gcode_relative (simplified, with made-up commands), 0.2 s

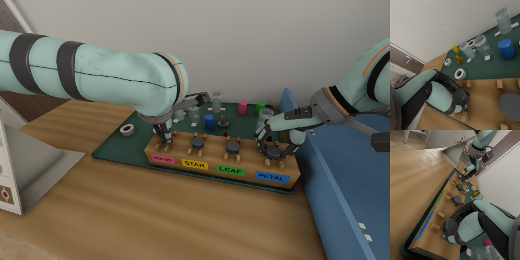R 512 -78 942, 0 0 -100, 26 96 0, 28, tips 13 19 105, 18 60 106, 3 59 105. L 518 186 948, 0 0 -100, -71 -71 0, 28, tips 13 -19 105, 18 -61 106, 4 -59 105. Base. Head 14 21. Camera 267 23 1197, 73 23 -64, 23 -97 -8

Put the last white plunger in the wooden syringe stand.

T1 G91 G1 X0.1 Y-0.4 Z8.9 A0.0 B0.0 C0.0 S33.0
T1 M100 (thumb) 0.3 -2.1 0.1
T1 M100 (index) -0.3 2.5 0.1
T1 M100 (middle) 0.0 2.6 0.4
T2 G91 G1 X0.4 Y-0.4 Z7.5 A0.0 B0.0 C0.0 S33.0
T2 M100 (thumb) -0.2 3.5 0.2
T2 M100 (index) 0.1 -2.3 0.1
T2 M100 (middle) 0.0 -2.4 0.1
